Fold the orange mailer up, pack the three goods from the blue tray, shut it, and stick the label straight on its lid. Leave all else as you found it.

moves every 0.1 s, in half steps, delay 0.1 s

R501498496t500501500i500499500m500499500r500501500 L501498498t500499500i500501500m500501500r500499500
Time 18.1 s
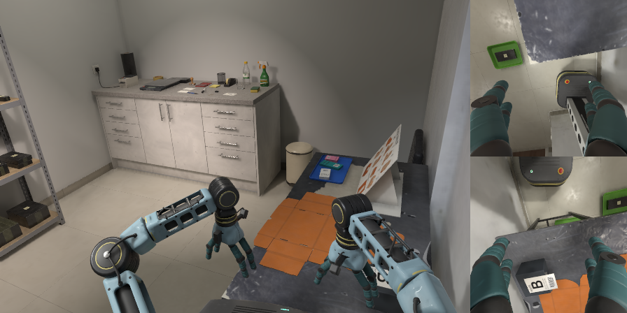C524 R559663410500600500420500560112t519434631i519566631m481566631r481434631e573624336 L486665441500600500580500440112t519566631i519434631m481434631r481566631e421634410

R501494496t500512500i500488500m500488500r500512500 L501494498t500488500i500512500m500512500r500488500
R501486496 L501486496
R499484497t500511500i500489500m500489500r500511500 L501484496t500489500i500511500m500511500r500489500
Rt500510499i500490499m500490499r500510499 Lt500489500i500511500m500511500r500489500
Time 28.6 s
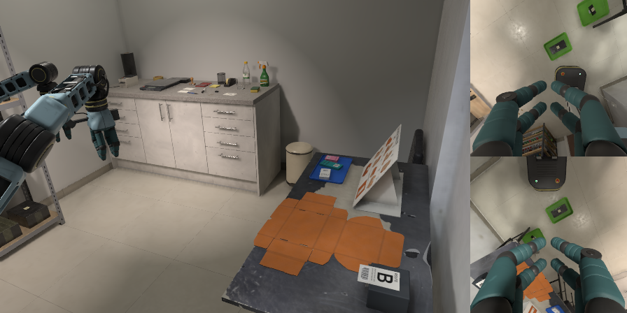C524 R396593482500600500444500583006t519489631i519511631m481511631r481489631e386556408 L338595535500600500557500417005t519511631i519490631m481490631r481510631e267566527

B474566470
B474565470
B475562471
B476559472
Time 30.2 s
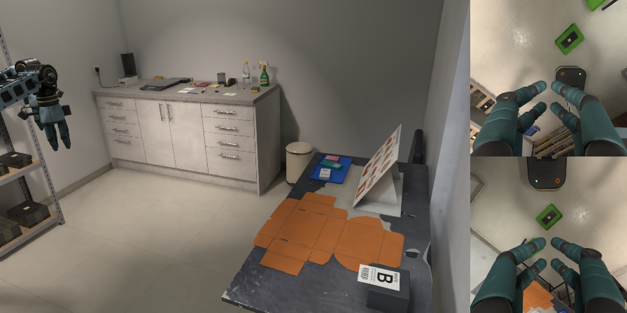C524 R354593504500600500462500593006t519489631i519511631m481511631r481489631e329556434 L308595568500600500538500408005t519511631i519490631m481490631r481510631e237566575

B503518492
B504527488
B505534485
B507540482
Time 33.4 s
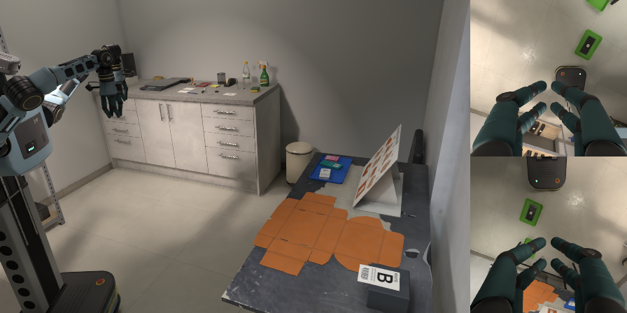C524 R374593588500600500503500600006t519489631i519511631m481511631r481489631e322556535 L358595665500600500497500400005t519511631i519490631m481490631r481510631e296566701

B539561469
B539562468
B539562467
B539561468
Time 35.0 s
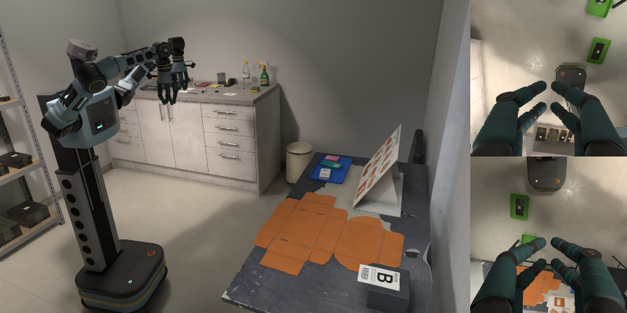C524 R420593621500600500526500596006t519489631i519511631m481511631r481489631e357555580 L422595699500600500474500404005t519511631i519490631m481490631r481510631e371566749

B526513491
B535517488
B543521485
B549523483
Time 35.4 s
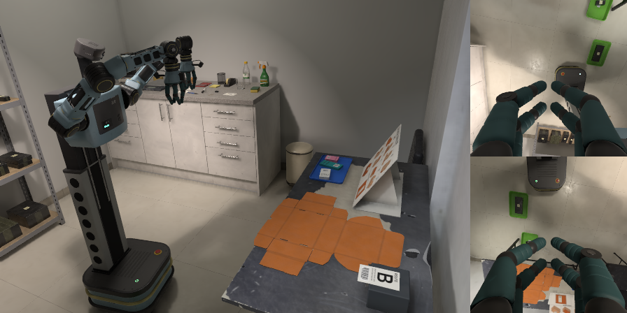C524 R434593620500600500530500596006t519489631i519511631m481511631r481489631e370556582 L439596698500600500471500404005t519511631i519490631m481490631r481510631e389566749

B553525482
B556526481
B557528480
B557528479
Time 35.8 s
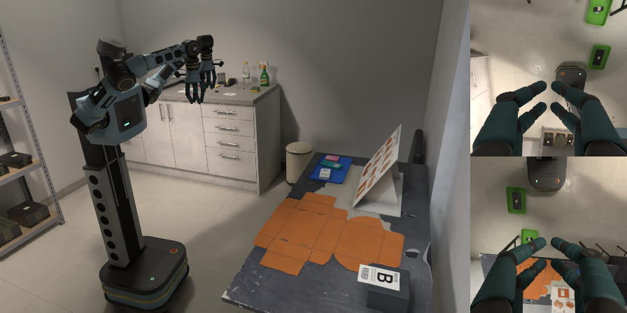C524 R457593617500600500535500594006t519489631i519511631m481511631r481489631e391556582 L466595695500600500465500406005t519511631i519490631m481490631r481510631e419566749

B555527480
B552524482
B547522484
B541519486
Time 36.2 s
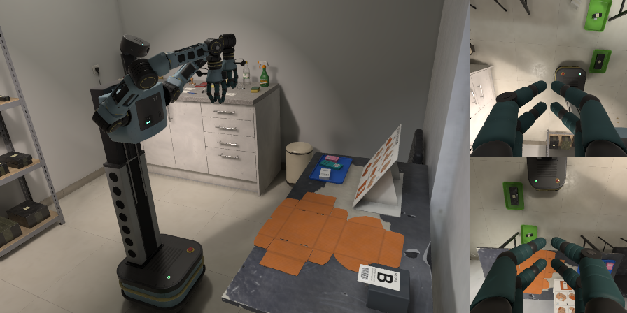C524 R480593613500600500540500592006t519489631i519511631m481511631r481489631e410555582 L493596691499600500461500408005t519511631i519490631m481490631r481510631e447566747

B534516488
B525512491
B516508494
hold
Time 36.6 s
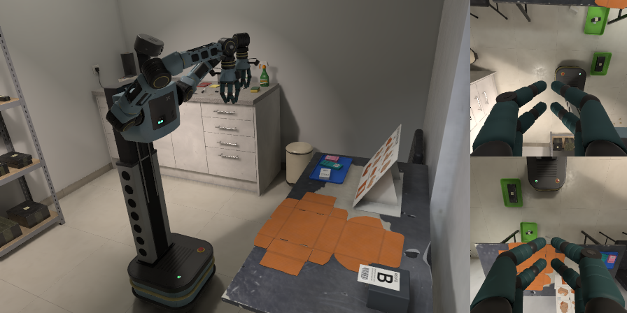C524 R491594610499600500542500591006t519489631i519511631m481511631r481489631e420555581 L506596687499600500458500409005t519511631i519490631m481490631r481510631e462566745

hold
hold
hold
hold
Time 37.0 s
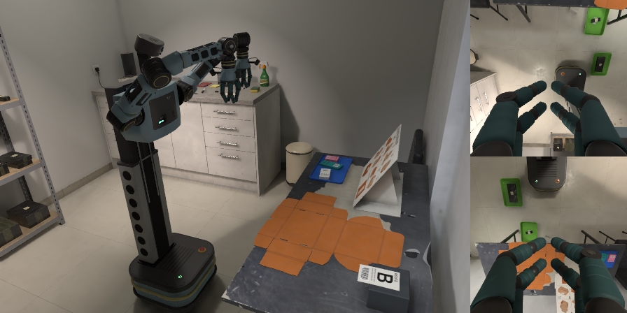C524 R489593610500600500542500591006t519489631i519511631m481511631r481489631e421555581 L505595687500600500458500409005t519511631i519490631m481490631r481510631e462566745

hold
hold
hold
hold
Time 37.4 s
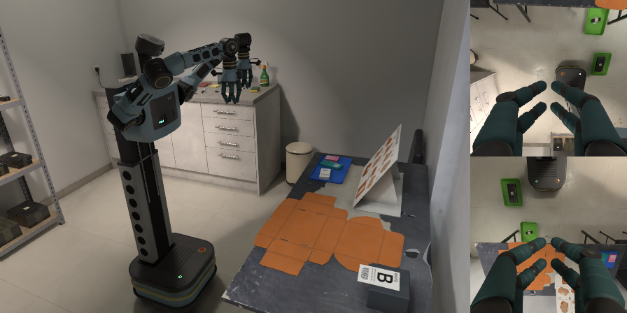C524 R491593610500600500542500591006t519489631i519511631m481511631r481489631e421555581 L506596687499600500458500409005t519511631i519490631m481490631r481510631e462566745

hold
hold
hold
hold
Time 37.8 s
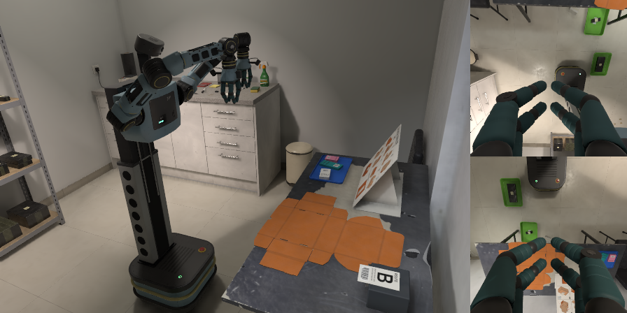C524 R490593610500600500542500591006t519489631i519511631m481511631r481489631e421556581 L506596687499600500458500409005t519511631i519490631m481490631r481510631e462566745

B504499500
B510498499
B518497498
B526495497
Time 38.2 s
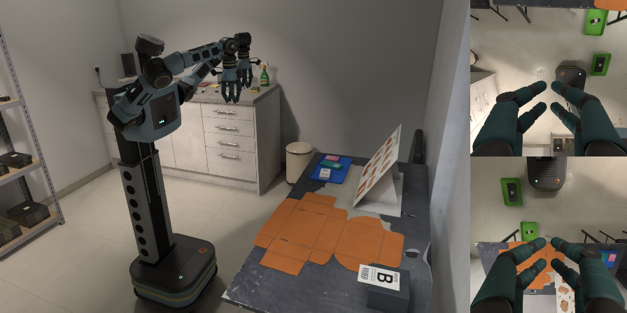C524 R493593607500600500542500591006t519489631i519511631m481511631r481489631e424556579 L509595685500600500458500409005t519511631i519490631m481490631r481510631e466566742

B533494497
B539493496
B545492496
B550491495
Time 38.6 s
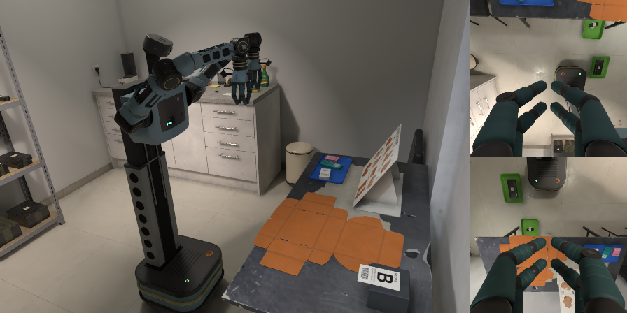C524 R505593598500600500543500590006t519489631i519511631m481511631r481489631e436556570 L522596675499600500457500410005t519511631i519490631m481490631r481510631e479566732

B554490495
B556489495
B558489495
B560489494
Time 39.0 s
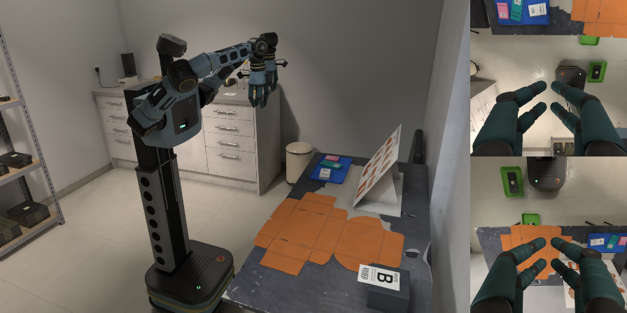C524 R523593582500600500545500590006t519489631i519511631m481511631r481489631e453556555 L541596659499600500456500410005t519511631i519490631m481490631r481510631e499566718

B560489494
B559489494
B556489495
B553490495
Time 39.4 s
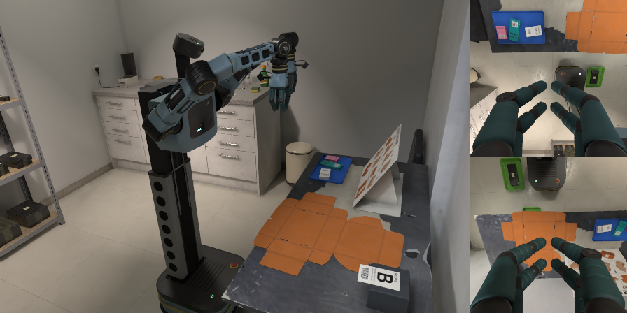C524 R542593566500600500546500589006t519489631i519511631m481511631r481489631e472555540 L561596642499600500454500411005t519511631i519490631m481490631r481510631e520566702

B549491495
B545492495
B539492496
B532494497
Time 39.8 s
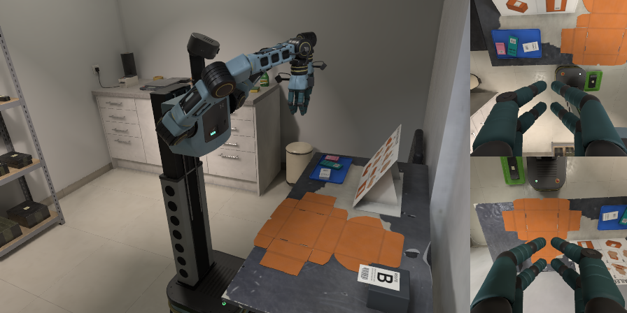C524 R558593551500600500547500588006t519489631i519511631m481511631r481489631e485555528 L578596627499600500453500412005t519511631i519490631m481490631r481510631e536566689

B525495498
B518497499
B510498499
hold
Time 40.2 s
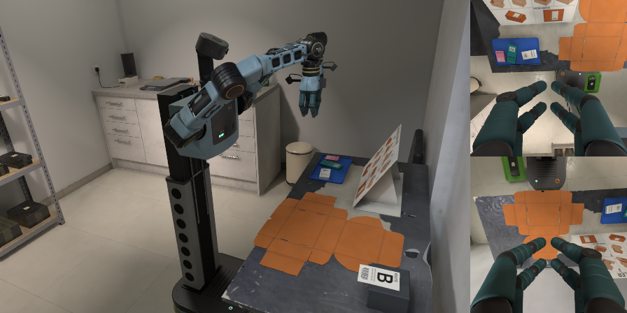C524 R563593547500600500548500588006t519489631i519511631m481511631r481489631e491555522 L583596623499600500452500412005t519511631i519490631m481490631r481510631e543566683

hold
hold
hold
hold
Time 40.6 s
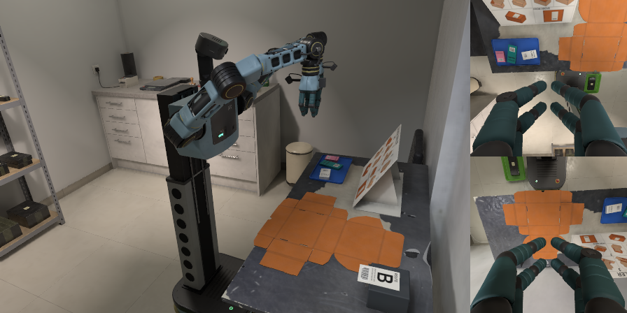C524 R562593547500600500548500588006t519489631i519511631m481511631r481489631e491555522 L582595623500600500452500412005t519511631i519490631m481490631r481510631e543566683

hold
L499502497501502498500
L504510493504506495500
L514524483508514488500
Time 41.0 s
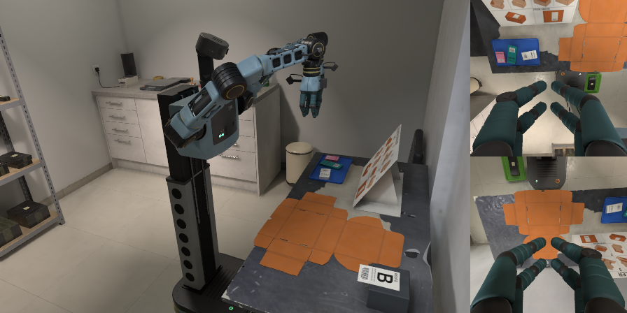C524 R562593547500600500548500588006t519489631i519511631m481511631r481489631e491555522 L583596623500600500452500413005t519511631i519490631m481490631r481510631e543566683

L529544469513524479500
L541562456518538470500
L550578440520552462500e529504467
L553592424524570455500e538510459
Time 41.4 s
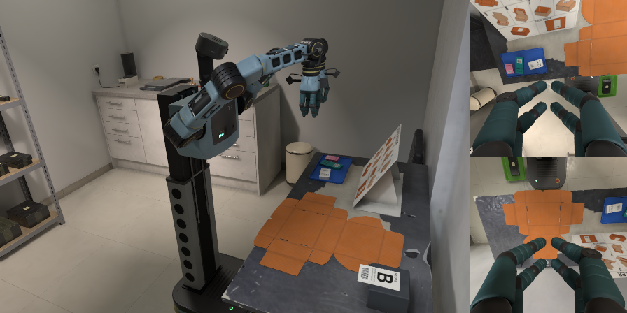C524 R562593547500600500548500588006t519489631i519511631m481511631r481489631e492556522 L590605617515599508438516423005t519511631i519490631m481489631r481510631e546566679

L547606404528590452500e544516453
L535622381529610448500e548522446
L518640363526628450500e551532445
L501654356519638453500
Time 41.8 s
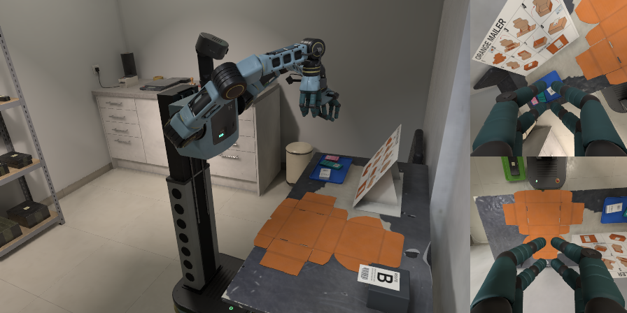C524 R562593547500600500548500588006t519489631i519511631m481511631r481489631e491555522 L598624600545589507416545470005t519511631i519489631m481489631r481510631e554568670

L493660362507638458500
L493648376492630460500e535566490
L494626393478624462500e524568512
L479604412472624464500e513566525
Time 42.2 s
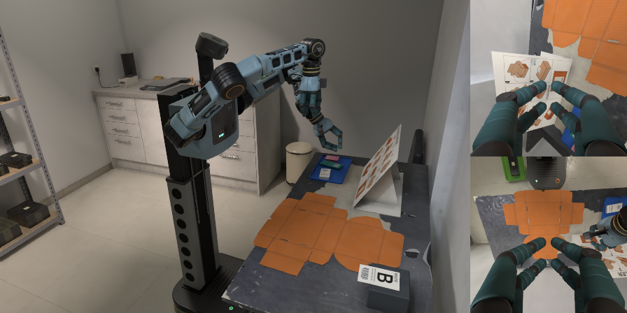C524 R562593547500600500548500588006t519489631i519511631m481511631r481489631e491555522 L599650575556574462434567534005t519511631i519489631m481489631r481511631e560578665

L448586431479636460500e506564535
L413568450494656439500e499562542
L387546465510672407500
L381524479516678375500
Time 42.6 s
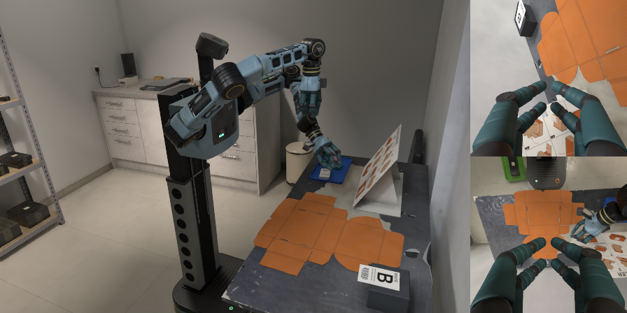C524 R562593547500600500548500588006t519489631i519511631m481511631r481489631e491555522 L588660566532559426493579560005t519511631i519489631m481489631r481511631e561587671

L385514493516674354500
L395516509511666344500
L404524526505660342500e487534534
L413536544502654346500e487530529
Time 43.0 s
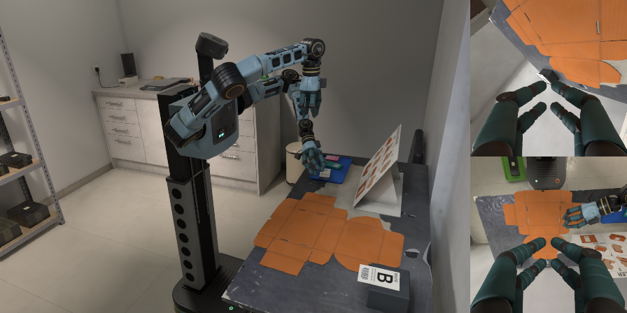C524 R562593547500600500548500588006t519489631i519511631m481511631r481489631e491555522 L568664567495553415597524509005t519511631i519489631m481489631r481511631e559594677

L424546556500648353500e487524527
L437556566501640364500e486528525
L452560573501632377500e486524523
L465564577502624387500e488520519
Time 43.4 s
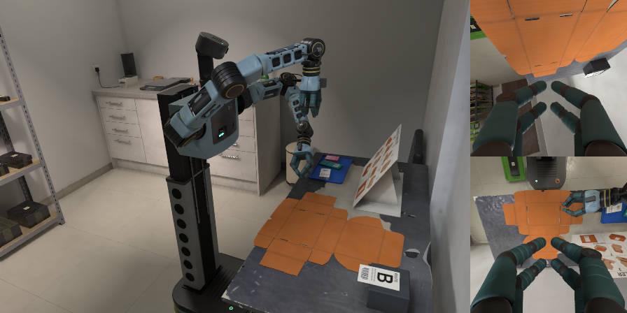C524 R562593547500600500548500588006t519489631i519511631m481511631r481489631e491555522 L558672576478563425574461445005t519511631i519489631m481489631r481511631e556598681

L478560577504616401500e488518519
L489556574504606413500
L497550568506592428500
L502540561506580441500
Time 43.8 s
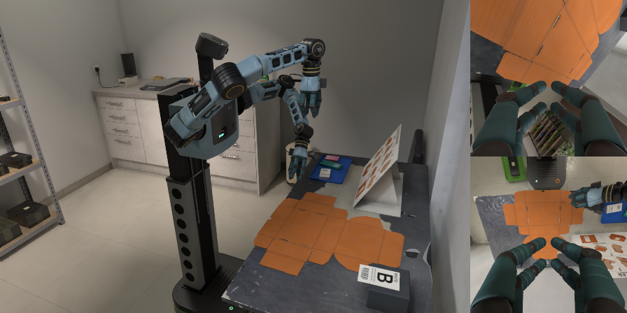C524 R562593547500600500548500588006t519489631i519511631m481511631r481489631e491556522 L556681589473577442502440420005t519511631i519489631m481489631r481511631e554600685

L503532551509564452500
L505524539507550464500
L502516526505534477500
hold
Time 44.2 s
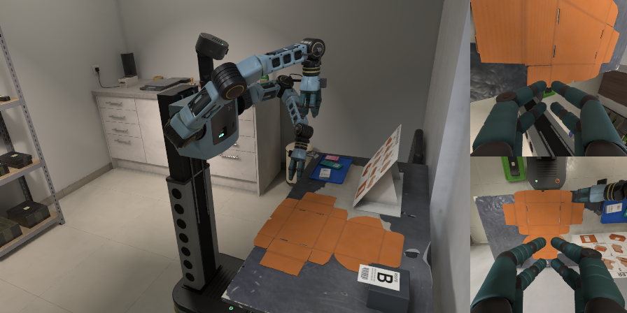C524 R562593547500600500548500588006t519489631i519511631m481511631r481489631e492556522 L557686596475585453463447424005t519511631i519489631m481489631r481511631e553601686

L500504506502508494500
hold
hold
L496498499
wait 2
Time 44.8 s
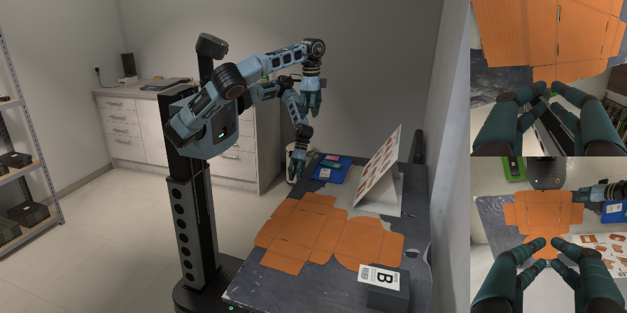C524 R562593547500600500548500588006t519489631i519511631m481511631r481489631e492556522 L557687597475586455459448425005t519511631i519489631m481489631r481511631e553601686

R499500497499498497500
R508506496495496494500
R518512495490490486500
R532518493482482478500e503504497
R545520491474474469500e502504492
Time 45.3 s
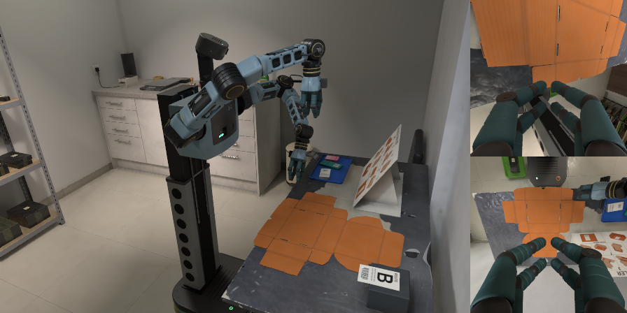C524 R565595546504600497545501589006t519489631i519511631m481511631r481489631e492556522 L557687597475586455459448425005t519511631i519489631m481489631r481511631e553601686

R559518493468464461500e503506490
R573512500463454451500e504506489
R584504512457442443500e504508489
R594492527453428435500e503510484
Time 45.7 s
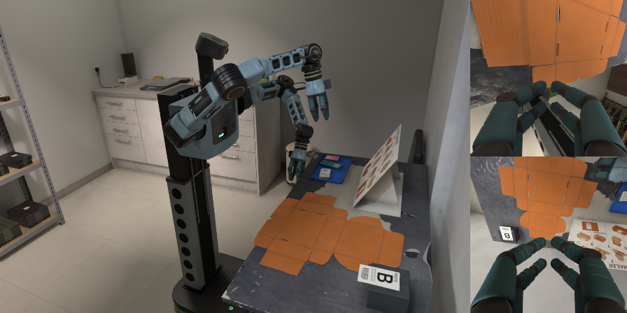C524 R575597545528594482527510596006t519489631i519511631m481511631r481489631e492557521 L557687597475586455459448425005t519511631i519489631m481489631r481511631e553601686

R595478551447416429500e504514480
R590460581444402424500e503516476
R572446619440388418500e505518472
R544436654436376415500e504520468
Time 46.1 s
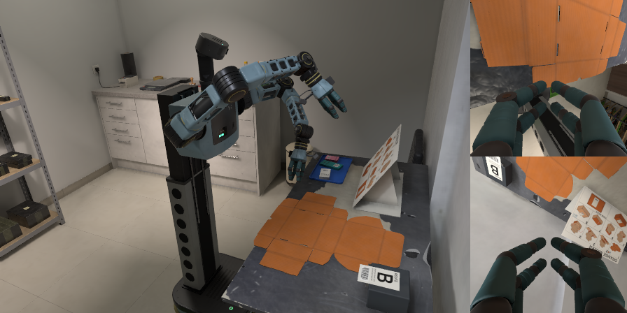C524 R593594553569569481490536593006t519489631i519511631m481511631r481489631e493559518 L557687597475586455459448425005t519511631i519489631m481489631r481511631e553601686

R520440651439376414500e502530453
R511464592448390419500e501552425
R504508520457404430500e494574400
R489562467459412443500e484594384
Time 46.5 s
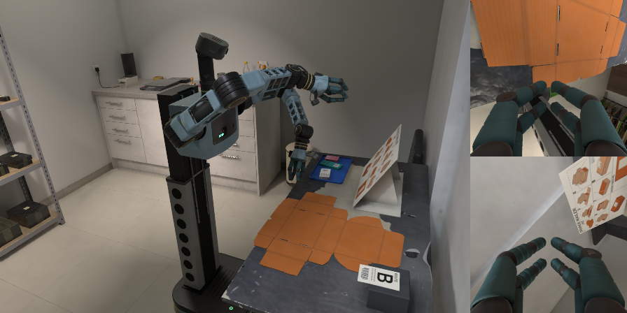C524 R599584575594530519465574557006t519489631i519511631m481511631r481489631e493565508 L557687598475586455459448425005t519511631i519489631m481489631r481511631e553601686

R460616448457414457500e470604382
R424666441449414469500e457610388
R393698414438422483500
R370718365429436492500
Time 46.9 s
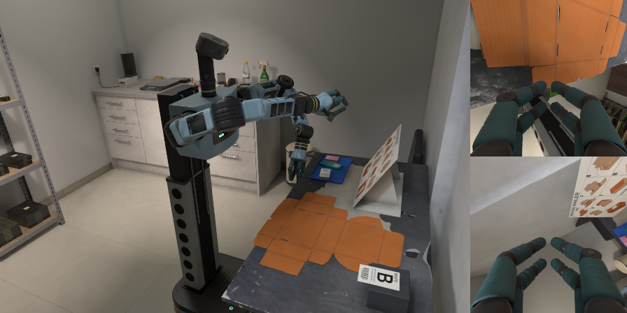C524 R593602568581517556467592519006t519489631i519511631m481511631r481489631e486581489 L557687597475586455459448425005t519511631i519489631m481489631r481511631e553601686

R352724324426450502500e377566403
R332724307427458511500e357560413
R314720318431464520500e355552434 Le502504501
R302710337435466528500e360548452
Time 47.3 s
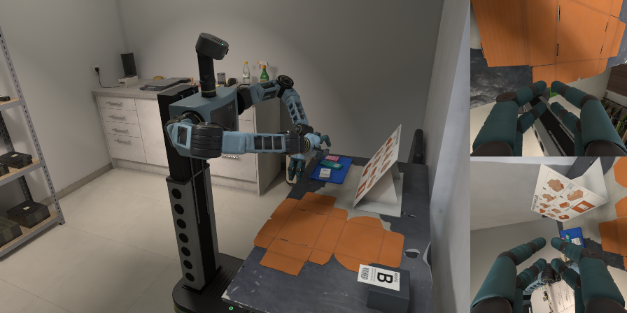C524 R565642538561546564468589467006t519489631i519511631m481511631r481489631e464592474 L557687597475586455459448425005t519511631i519489631m481489631r481511631e553601686

R298692361442470532500e369542469 Le502508501
R304668384450472533500e381536484
R316644407456476532500e395532494
R335616425465480531500e410528501
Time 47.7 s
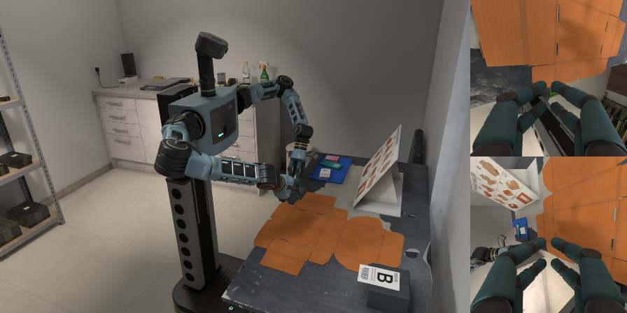C524 R536669519544570556463571441006t519489631i519511631m481511631r481489631e443599470 L557687597475586455459448425005t519511631i519489631m481489631r481511631e553602686

R359592443470482528500
R387570458478486523500
R417548472484490518500
R448528486
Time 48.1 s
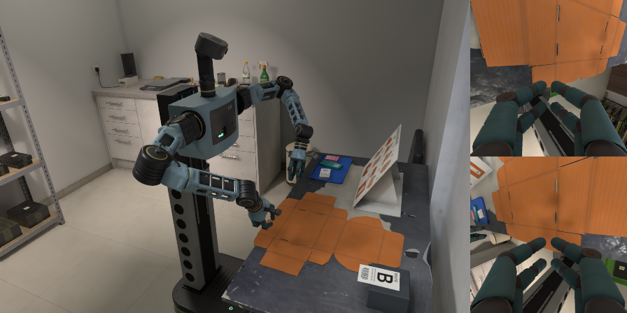C524 R514684510529583548460555427006t519489631i519511631m481511631r481489631e431602471 L557687597475586455459448425005t519511631i519489631m481489631r481511631e553602686

R473512494
hold
hold
hold
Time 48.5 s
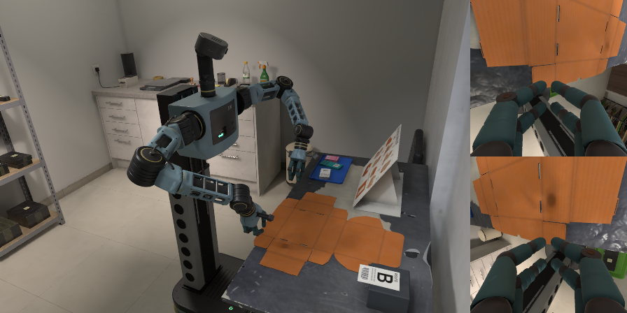C524 R509687509525585546459552425006t519489631i519511631m481511631r481489631e430602472 L557687597475586455459448425005t519511631i519489631m481489631r481511631e553602686

hold
hold
R499500502
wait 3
R499536502e518514497 L500536500e501500496
R500572500e533528496 L499572497e516534476
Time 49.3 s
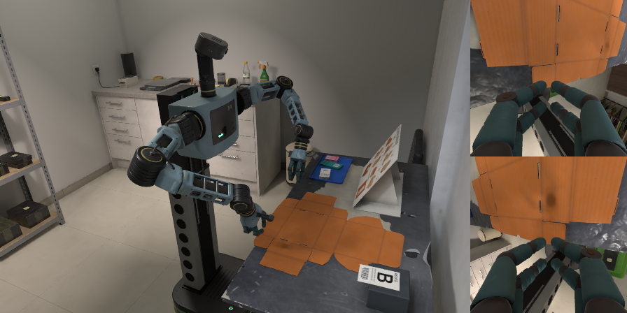C524 R509687509525585546459552425006t519489631i519511631m481511631r481489631e430602472 L557687597475586455459448425005t519511631i519489631m481489631r481511631e553602686

R500602500e543546497 L499602496e521556467
R501608498498500499500e549548498 L500608494
R499592502e542542501 L497592495
R499568504498500499500 L495568496499498497500
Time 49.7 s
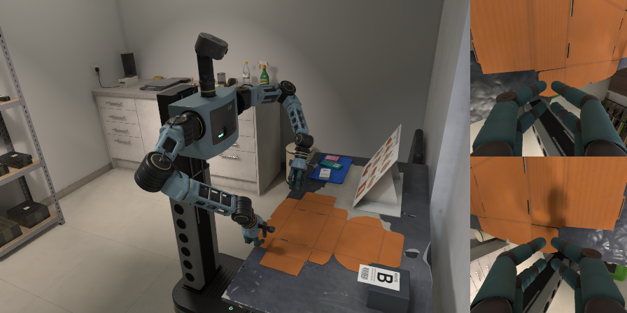C524 R510705509524586546459552425006t519489631i519511631m481511631r481489631e438609471 L557705596475586455459448425005t519511631i519489631m481489631r481511631e557611680

R497538503 L496538499
hold
hold
R499502502
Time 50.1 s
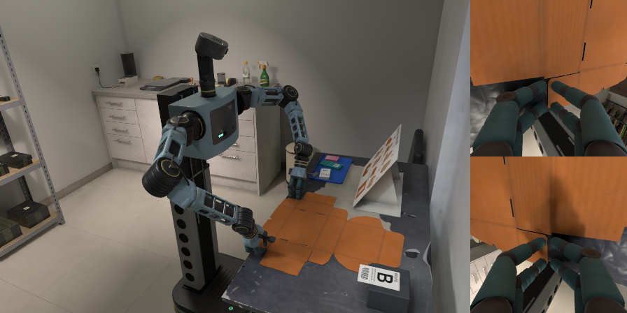C524 R509709509524586545459552425004t519489631i519509630m481509631r481489631e440611471 L557709596476586454459448425004t519511631i519490631m481490631r481511631e558613678

Ri500502501
Ri500503501m500503501 Li500498501m500498501
R502500507m500504501 L495500496
R506500514i500504501 L491500489i500497501m500497501
R510500522m500505501 L487498481
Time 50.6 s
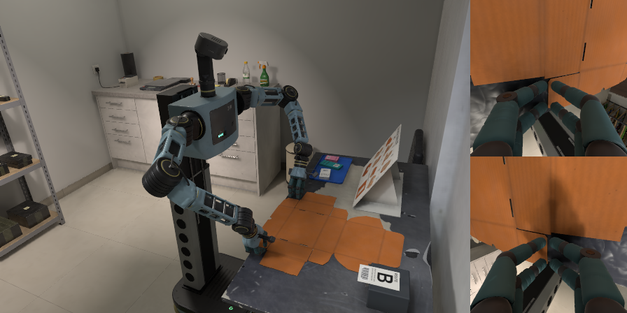C524 R510709510524586545459551424005t519489631i519510630m481509630r481489631e440612471 L556709595476586454459449424004t519511631i519490631m481490631r481511631e558613678

R511498526i500504502 L487498475
R510498522i500504502 L488498477m500497501
Ri500504502m500504502 Li500497501
R505502512
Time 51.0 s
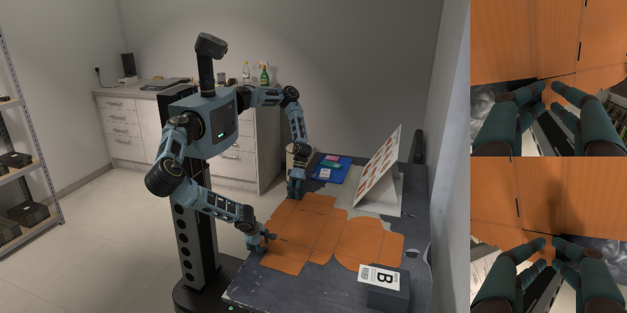C524 R511708512524586545459551424009t519489631i519514631m481514631r481489631e442611471 L555708593476586455459449424009t519511631i519486632m481486632r481511631e559613676

Li500501500
Ri500499501m500499501 Li500502500m500502500
Li500503499m500503500
R503502509i500498501m500498501 L494500492i500504499
R504482514i500497500m500497500 L493480489m500504500
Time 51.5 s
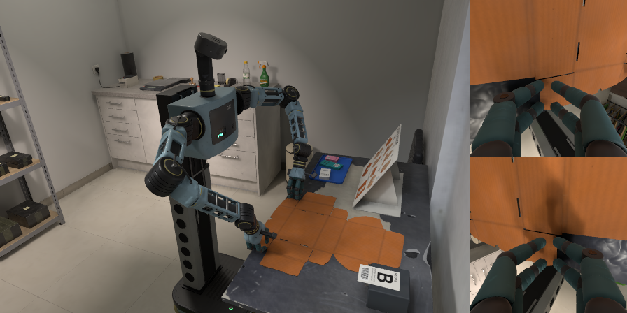C524 R511708512524586544459551424009t519489631i519514632m481514632r481489631e442611471 L555708593476586455459449424009t519511631i519486632m481486632r481511631e559612675

R508458521500500500500 L489456482500500500500i500505499m500505499
R513438531494500505500i500495499m500495499 L484436472506500495500
R518428543487500507500i500492498m500492498e513478498 L475428461513500492500i500509498m500509498
R526436556479498512500i500488497m500488497e542484499 L466436447523502488500i500512497m500512497
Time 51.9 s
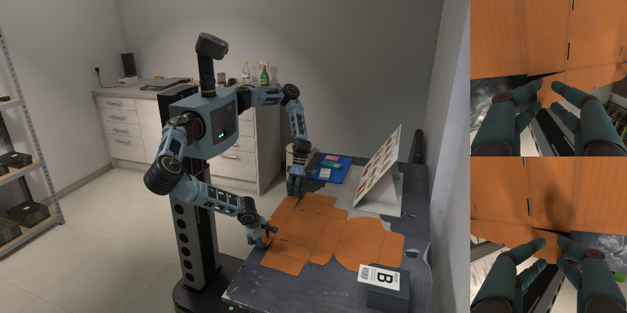C524 R513700515522588541458547422016t519489631i519521634m481521634r481489631e441608471 L554700590478588459458453422013t519511631i519481633m481481633r481511631e560609676

R533448567472498514500i500485496m500485496e577486503 L462450436528500486500i500514496m500514496
R539466577470500516500i500483495m500483495e606484508 L458466426530500484500i500515495m500515495
R541482582470500516500i500482494m500482494 L456484421530500484500i500513496m500514496
R543502583474500515500i500487495m500487495 L457502424528500486500m500507498
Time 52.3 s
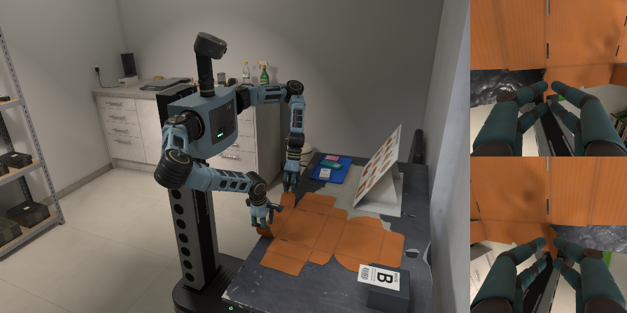C524 R518692525513596525454528416000t519489631i519505629m481505629r481489631e455605472 L548692579487596475454472416000t519511631i519497628m481496628r481511631e566604660

R540512580480500510500m500497499 L458508428520500490500i500500501m500501501
R536518572i500502501m500502501 L459516431i500496502m500497502
R531526568501500498500t500501500i500506503m500506503 L462526436498500499500i500493503m500493503e501520423
R528538559515500492500i500508503m500508503 L465540443485500508500i500493503m500492503
